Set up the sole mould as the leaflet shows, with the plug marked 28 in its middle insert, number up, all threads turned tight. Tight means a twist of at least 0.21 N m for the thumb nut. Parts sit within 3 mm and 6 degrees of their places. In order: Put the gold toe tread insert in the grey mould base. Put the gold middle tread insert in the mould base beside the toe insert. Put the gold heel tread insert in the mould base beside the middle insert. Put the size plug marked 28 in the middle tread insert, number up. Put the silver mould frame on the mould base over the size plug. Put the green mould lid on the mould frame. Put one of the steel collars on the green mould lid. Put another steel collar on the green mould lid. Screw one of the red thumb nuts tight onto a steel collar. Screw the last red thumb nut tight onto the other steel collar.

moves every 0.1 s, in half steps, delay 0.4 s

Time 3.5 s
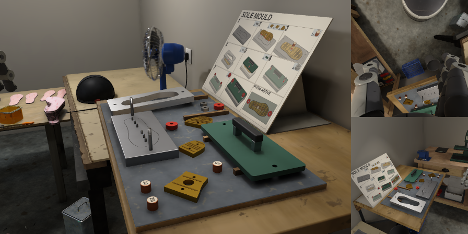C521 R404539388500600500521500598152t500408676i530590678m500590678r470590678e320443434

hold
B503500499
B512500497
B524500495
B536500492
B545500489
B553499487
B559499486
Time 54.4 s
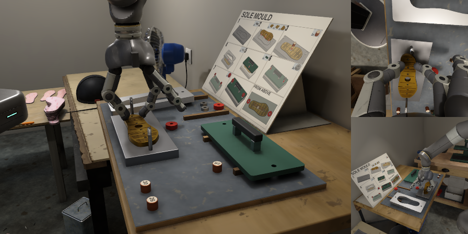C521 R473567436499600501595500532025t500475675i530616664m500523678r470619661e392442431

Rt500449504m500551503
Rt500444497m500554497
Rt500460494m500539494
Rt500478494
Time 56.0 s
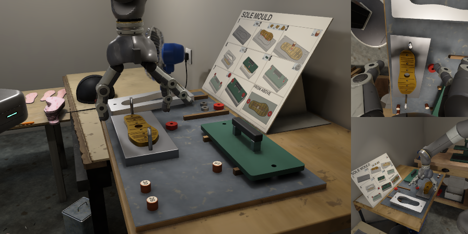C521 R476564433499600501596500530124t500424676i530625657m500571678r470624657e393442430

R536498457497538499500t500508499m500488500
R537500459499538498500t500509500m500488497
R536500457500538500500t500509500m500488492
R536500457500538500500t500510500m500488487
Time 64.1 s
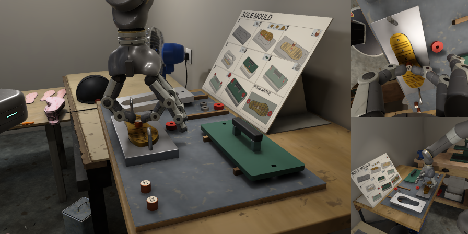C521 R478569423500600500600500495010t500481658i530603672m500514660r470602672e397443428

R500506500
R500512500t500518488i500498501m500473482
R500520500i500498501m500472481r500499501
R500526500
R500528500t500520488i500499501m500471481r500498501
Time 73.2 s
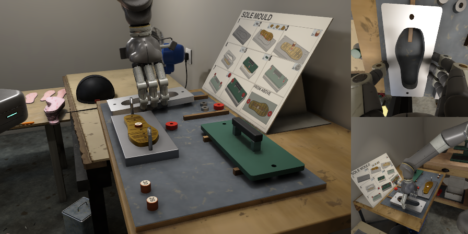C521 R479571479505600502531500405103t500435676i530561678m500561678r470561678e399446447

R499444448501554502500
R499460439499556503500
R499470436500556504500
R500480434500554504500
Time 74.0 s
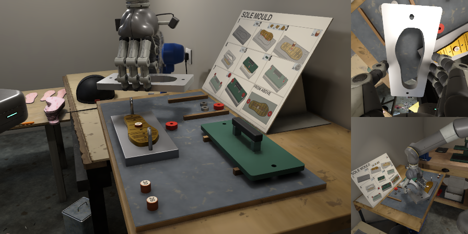C521 R478552460502600500463501407103t500435676i530561678m500561678r470561678e389441441

R496496431498554501500
R497496433498554501500
R498496430500552500500
R498500430500542500500
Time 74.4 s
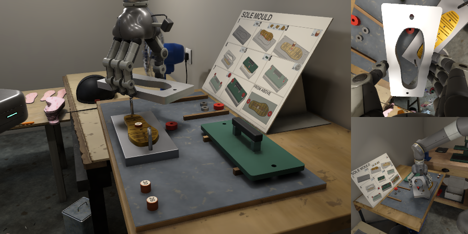C521 R478551444500600501428500431103t500435676i530561678m500561678r470561678e388441438

R497502436500530500500
R496506456497516499500
R499508478
R501504493
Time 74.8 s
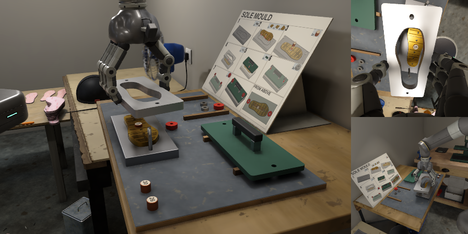C521 R478552429500600501407500463103t500435676i530561678m500561678r470561678e388441435

R500498500500500500500
hold
hold
R500500500
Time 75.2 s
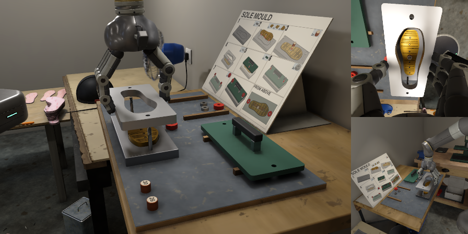C521 R478554423500600500405500470103t500435676i530561678m500561678r470561678e390441435

R500508500
R500510500
R500506500
R498500501
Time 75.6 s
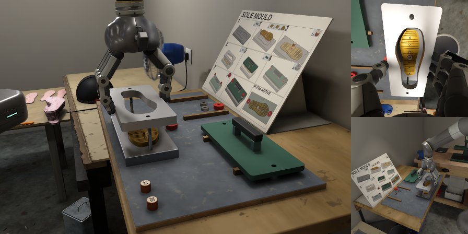C521 R478554423500600500404500471103t500435676i530561678m500561678r470561678e390441435

hold
hold
hold
R500508500
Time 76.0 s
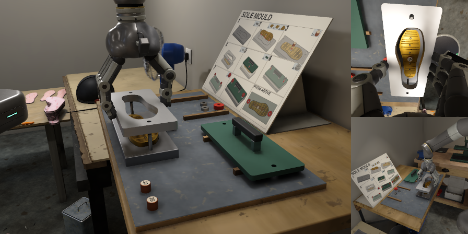C521 R478557423500600500404500471103t500435676i530561678m500561678r470561678e391442435

R500522500
R500530500
R497532499
R500526500
R500518500
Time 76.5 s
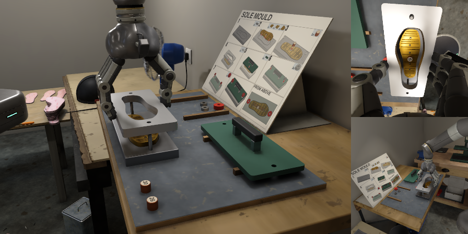C521 R478559423500600500404500471103t500435676i530561678m500561678r470561678e392442435

R497512499
R500508500
R500500500
hold
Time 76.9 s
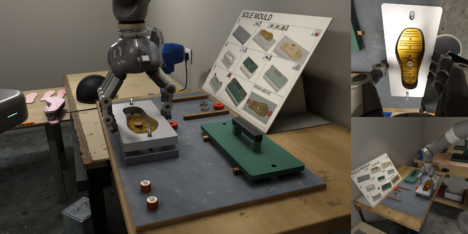C521 R478566423500600500404500471103t500435676i530561678m500561678r470561678e396443436

hold
R498500501t500523500i500487500m500487500r500487500
R498496501t500501500i500500501m500500501r500500501
Rt500499500i500502500m500502500r500502500
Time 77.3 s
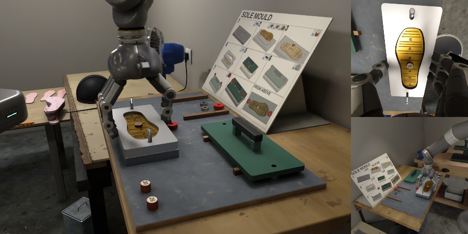C521 R478568423500600500404500471103t500435676i530561678m500561678r470561678e397444436

R500492500t500498500i500503500m500503500r500503500
R500484500t500497500i500503500m500503500r500503500
R500478500t500493500i500507500m500507500r500507500
R500474500t500495500i500505500m500505500r500505500
R499472498t500498500i500503500m500503500r500503500
R499480498t500501500
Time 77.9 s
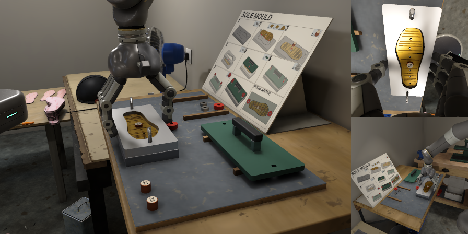C521 R478566423500600500404500471109t500432676i530564678m500564678r470564678e396443436

R500490500
R500496500
hold
hold
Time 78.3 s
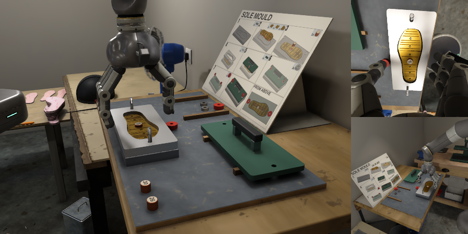C521 R477561423500600500404500470117t500428676i530569679m500569679r470569678e393442435

hold
R500496500t500504500i500497500m500497500r500497500
R502488499t500512500i500489500m500489500r500489500
R510480497
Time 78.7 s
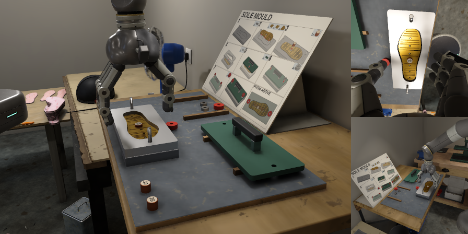C521 R477560423500600500404500470117t500429676i530569679m500569679r470569678e392442435

R521476493t500509500i500489500m500489500r500489500
R535478485t500506500i500489500m500489500r500489500
R548482483t500504500i500489500m500489500r500489500
R559486479t500505500i500489500m500489500r500489500
R564490476t500508500i500488500m500488500r500488500
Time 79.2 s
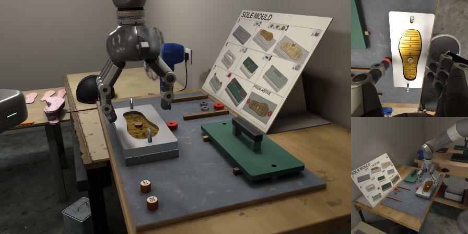C521 R479557423500600500404500470098t500438676i530560678m500560678r470560678e393442435

R566494475t500509500i500488500m500488500r500488500
R567496477t500510500i500488500m500488500r500488500
R567498477t500512500i500487500m500487500r500487500
R566500475t500512500i500488500m500488500r500488500
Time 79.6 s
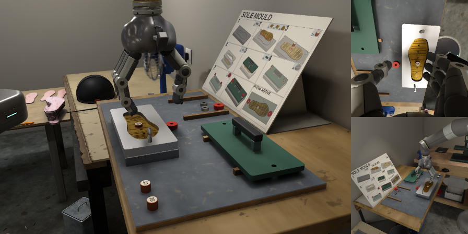C521 R490553418500600500404500471081t500443676i530547678m500547678r470547678e403446436

R566500475t500512500i500494500m500494500r500494500
R566500475t500512500i500496500m500496500r500496500
R566500475t500512500
R566502475t500508498i500494498m500494498r500494498
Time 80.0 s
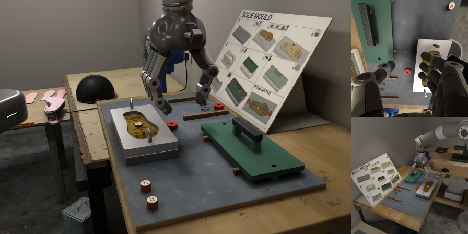C521 R505553413499600500404499471055t500454676i530533679m500533679r470533679e416454435

R561504478t500503500i500499500m500499500r500499500
R555504479t500506498i500497499m500497499r500497499
R548502483t500515495i500493498m500493498r500493498
R540504485t500502500i500499500m500499500r500499500
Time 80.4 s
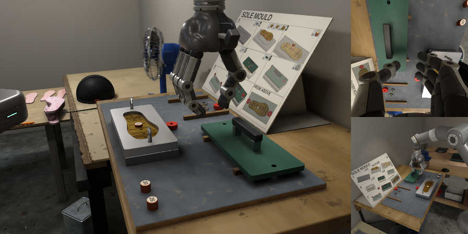C521 R520553408499600500404499470037t500467676i530527678m500527679r470527678e429464432

R529506491i500503501m500503501r500503501
R518508492t500494503
R509508495
R504508498t500498501
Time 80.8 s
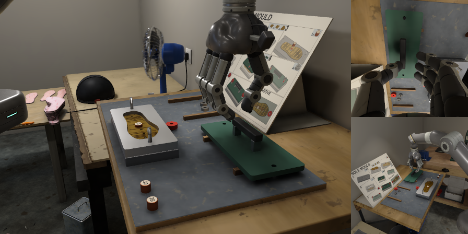C521 R532553403499600500404499470022t500476673i530522677m500522677r470522677e438474428

hold
hold
hold
R500510500
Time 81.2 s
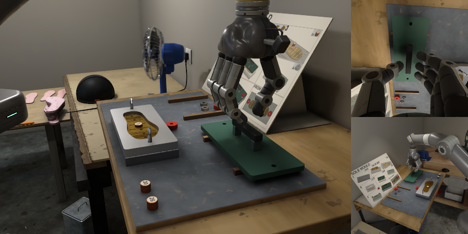C521 R535555402500600500404500470031t500472676i530526678m500526678r470526678e440477427

R501522502502502499500
R501528502
R500528500500500500500
R499524498
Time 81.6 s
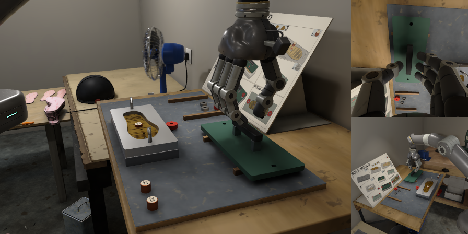C521 R535556402500600500404500471031t500472676i530526678m500526678r470526678e440477427

R498520501
R498510501
R500504500
hold
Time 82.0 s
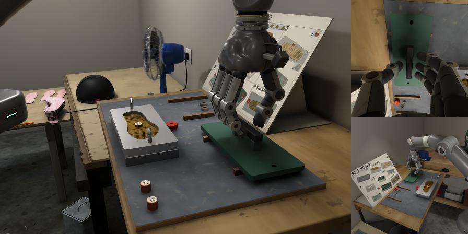C521 R535562402500600500404500471031t500472676i530526678m500526678r470526678e441479428

hold
hold
Rt500504500i500495500m500495500r500495500
Rt500505500
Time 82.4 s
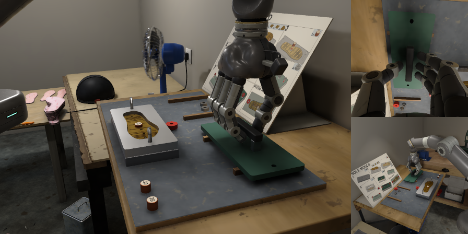C521 R535564402500600500404500471031t500472676i530526678m500526678r470526678e441479428

Ri500495500m500495500r500495500
Rt500505500i500494500m500494500r500495500
Rt500505500i500495500m500495500r500495500
Rt500505500i500494500m500494500r500495500
Rt500505500i500494500m500494500r500494500
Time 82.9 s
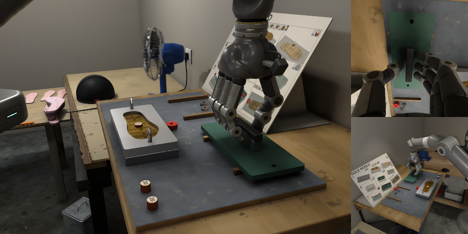C521 R535564402500600500404500471023t500475676i530522678m500522678r470522678e441479428

Rt500501500i500499500m500499500r500499500
Rt500514494i500493497m500493497r500493497
Rt500527486i500486493m500486493r500486493
Rt500537479i500480491m500480491r500480491
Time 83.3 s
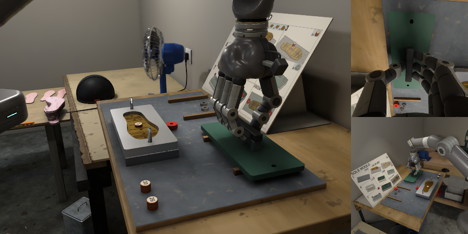C521 R535564402500600500404500471015t500479676i530517679m500517679r470517679e441479428

Rt500535480
Ri500480492m500480492
hold
hold
hold
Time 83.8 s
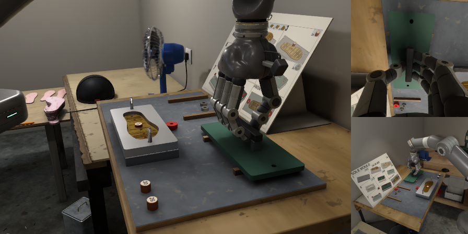C521 R535564402500600500404500471011t500481675i530516678m500516678r470516678e441479428

hold
R500496500
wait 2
R498480501
R495460503500500500500
R482438505
R466424512499500503500
R443428520
R424446528499500503500
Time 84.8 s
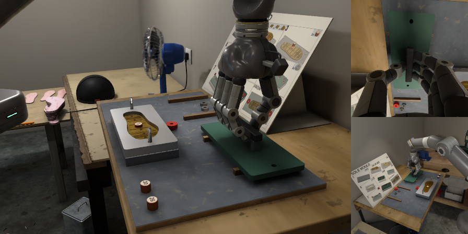C521 R535562402500600500404500471011t500482675i530516678m500516678r470516678e440478428

R407462531
R397474534498500505500
R393486538
R396494539
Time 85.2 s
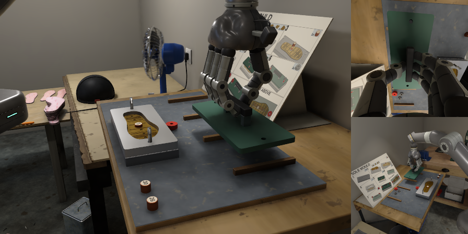C521 R526549406499600500404499471011t500482675i530516678m500516678r470516678e430465432

R395496537
R396496535
R408500532
R428502526499498503500
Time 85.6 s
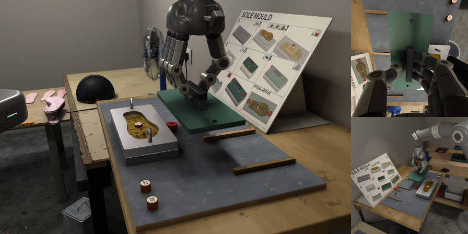C521 R504545414497600499404497471011t500482675i530516678m500516678r470516678e410450436

R456506515t500533482i500479491m500479491r500480492
R479508507
R493506504
hold
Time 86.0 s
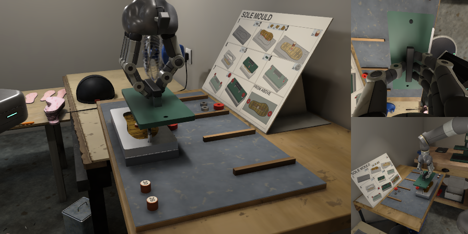C521 R483546421497600499404497471011t500482675i530517678m500516678r470516678e392442436

R500494500
hold
hold
hold
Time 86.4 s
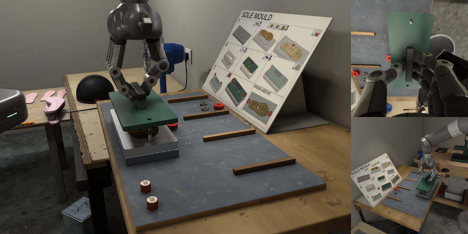C521 R478548422496600499405496470011t500482675i530516678m500516678r470516678e390441436

R498496501
hold
hold
hold
R499502498
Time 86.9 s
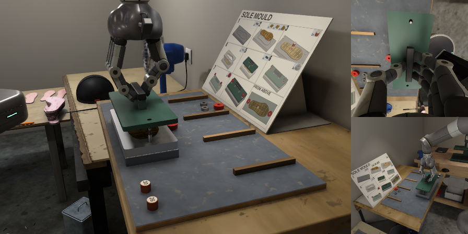C521 R478548422496600499405496470011t500482675i530516678m500516678r470516678e390441436

R497508499
R497510499
R500506500502500499500
hold
hold
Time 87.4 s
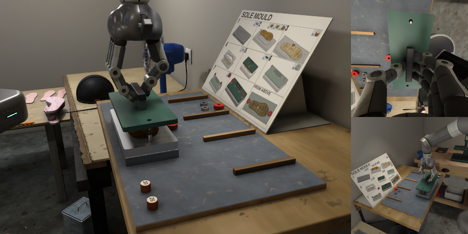C521 R478549422496600499405496470011t500482675i530516678m500516678r470516678e391442436

hold
R497508499
R497522499
R500524500
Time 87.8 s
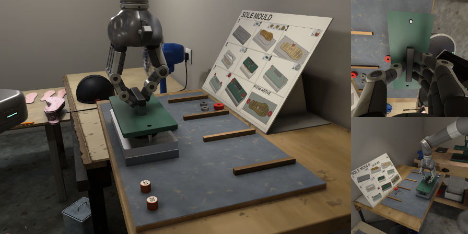C521 R478551422496600499405496470011t500482675i530516678m500516678r470516678e391442436

R500516500
R500510500
R498506501
hold
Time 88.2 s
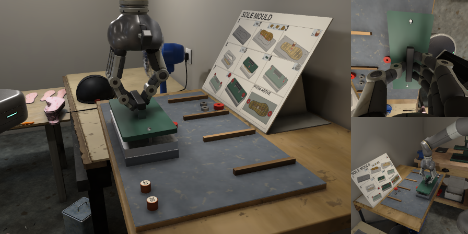C521 R478555422496600499405496470011t500482675i530516678m500516678r470516678e393442436

hold
R499504498t500523490i500494498m500483493r500494498
Rt500506501i500512504m500505502r500512504
Rt500469510i500562504m500539507r500562504
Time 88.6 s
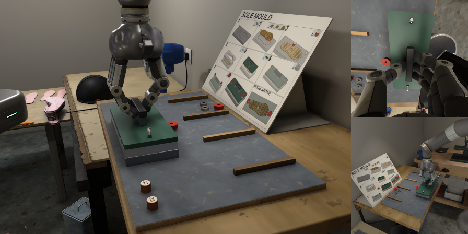C521 R478558422496600499405496470011t500482675i530516678m500516678r470516678e394443436

Rt500442507i500593489m500560504r500593488
Rt500434501i500591476m500556500r500590476
Rt500449494m500538494r500556474
Rt500471492i500524483m500523493
Rt500484494r500510492
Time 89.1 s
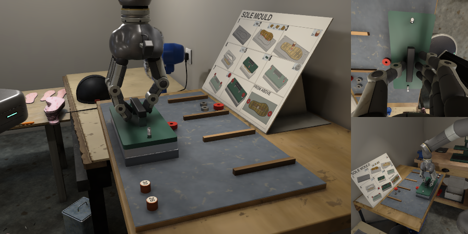C521 R478558422496600499405496470062t500462684i530567685m500547685r470567685e394443436

Rt500491496i500504496
R500496500t500503498m500493499
R500490500t500509499i500502498m500488500
R502484504t500510499m500488500
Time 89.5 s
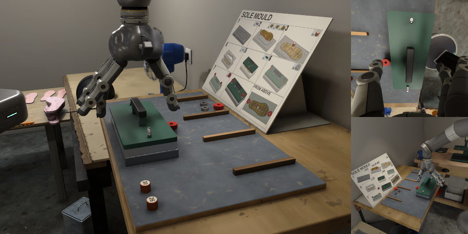C521 R478558422496600499405496470152t500413678i530622660m500588679r470622659e394443436

R508476510t500510499m500489500
R515472519t500508500m500488500
R523474529500498500500t500507500m500488500
R528480539t500506500m500488500
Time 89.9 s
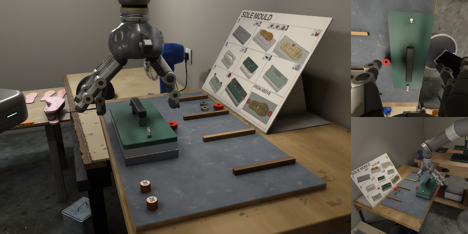C521 R478556422496600499405496470137t500418676i530624657m500578678r470624657e394443436

R536486549501496497500t500507500m500488500
R542490555501494497500t500507500m500488500
R543492557502494499500t500508500m500488500
R544496556502494499500t500509499m500488498
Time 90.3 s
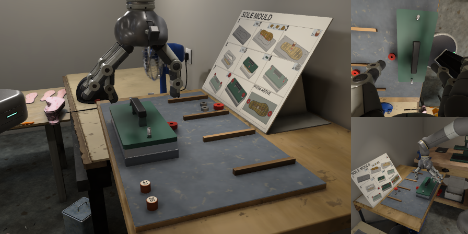C521 R483551429496600499405496470115t500426676i530625657m500565678r470624657e395443438

R543498557501494497500t500510499m500488493
R542498555501494497500t500510500m500488488
R542498555501494497500t500510500m500487484
R543500557501494497500t500510500m500489488
